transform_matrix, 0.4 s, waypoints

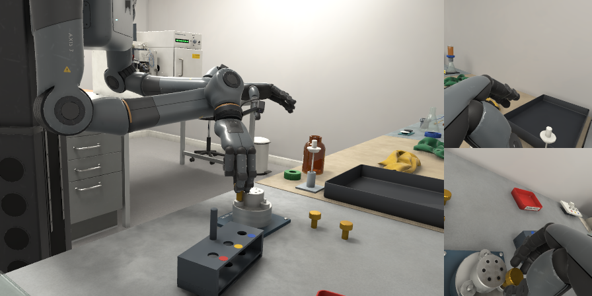R 415 -203 96, 0 0 -100, 20 -98 0, 26, tips 17 25 124, 25 68 124, 6 68 124, -13 40 67. L 541 152 216, 43 -64 -64, -90 -29 -33, 96, tips 17 13 122, 29 -106 123, 6 -107 125, -18 -107 121. Base. Camera 341 -971 337, 4 98 -21, 100 -3 4
right matrix: 0.981 0.196 0.000 0.415 0.196 -0.981 0.000 -0.203 0.000 0.000 -1.000 0.096; gripper: 0.026; thumb: 0.017 0.025 0.124; index: 0.025 0.068 0.124; middle: 0.006 0.068 0.124; ring: -0.013 0.040 0.067
left matrix: -0.026 -0.901 0.432 0.541 -0.714 -0.286 -0.639 0.152 0.700 -0.325 -0.636 0.216; gripper: 0.096; thumb: 0.017 0.013 0.122; index: 0.029 -0.106 0.123; middle: 0.006 -0.107 0.125; ring: -0.018 -0.107 0.121
base: 0.000 0.000 0.000

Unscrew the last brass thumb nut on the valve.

right matrix: 0.980 0.197 0.000 0.416 0.197 -0.980 -0.001 -0.203 0.000 0.001 -1.000 0.097; thumb: 0.017 0.026 0.124; middle: 0.006 0.067 0.124
left matrix: -0.026 -0.902 0.432 0.541 -0.714 -0.286 -0.639 0.152 0.700 -0.325 -0.636 0.216
